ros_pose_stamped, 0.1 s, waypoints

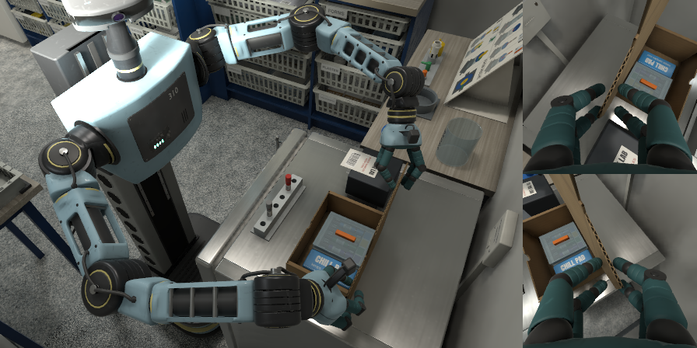R 658 -149 155, 33 58 -74, 87 -49 0, 13, tips 19 -17 131, 19 12 131, -19 17 132, -19 -12 131. L 654 155 161, 31 -53 -79, -86 -51 0, 16, tips 19 18 131, 19 -14 131, -19 -18 132, -19 14 131. Base. Camera 701 -459 855, -37 53 -76, 85 52 -5
right_pose: {position: {x: 0.6580, y: -0.1487, z: 0.1553}, orientation: {x: -0.806, y: -0.472, z: -0.308, w: 0.181}}
right_gripper: {position: 0.0128}
right_thumb: {thumb_x: 0.0186, thumb_y: -0.0173, thumb_z: 0.1313}
right_index: {index_x: 0.0186, index_y: 0.0117, index_z: 0.1313}
right_middle: {middle_x: -0.0186, middle_y: 0.0175, middle_z: 0.1315}
right_ring: {ring_x: -0.0186, ring_y: -0.0117, ring_z: 0.1312}
left_pose: {position: {x: 0.6536, y: 0.1552, z: 0.1607}, orientation: {x: 0.821, y: -0.470, z: 0.282, w: 0.159}}
left_gripper: {position: 0.0159}
left_thumb: {thumb_x: 0.0185, thumb_y: 0.0182, thumb_z: 0.1312}
left_index: {index_x: 0.0186, index_y: -0.0139, index_z: 0.1310}
left_middle: {middle_x: -0.0186, middle_y: -0.0180, middle_z: 0.1316}
left_ring: {ring_x: -0.0186, ring_y: 0.0143, ring_z: 0.1310}
base: {forward: 0.0000, left: 0.0000, turn_left: 0.000}

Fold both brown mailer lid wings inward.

right_pose: {position: {x: 0.6577, y: -0.1479, z: 0.1559}, orientation: {x: -0.806, y: -0.472, z: -0.308, w: 0.181}}
right_gripper: {position: 0.0070}
right_thumb: {thumb_x: 0.0186, thumb_y: -0.0171, thumb_z: 0.1308}
right_index: {index_x: 0.0186, index_y: 0.0053, index_z: 0.1313}
right_middle: {middle_x: -0.0186, middle_y: 0.0172, middle_z: 0.1314}
right_ring: {ring_x: -0.0186, ring_y: -0.0053, ring_z: 0.1312}
left_pose: {position: {x: 0.6534, y: 0.1552, z: 0.1607}, orientation: {x: 0.821, y: -0.470, z: 0.282, w: 0.159}}
left_gripper: {position: 0.0103}
left_thumb: {thumb_x: 0.0185, thumb_y: 0.0184, thumb_z: 0.1312}
left_index: {index_x: 0.0186, index_y: -0.0074, index_z: 0.1311}
left_middle: {middle_x: -0.0186, middle_y: -0.0174, middle_z: 0.1313}
left_ring: {ring_x: -0.0186, ring_y: 0.0079, ring_z: 0.1311}
base: {forward: 0.0001, left: -0.0001, turn_left: 0.000}
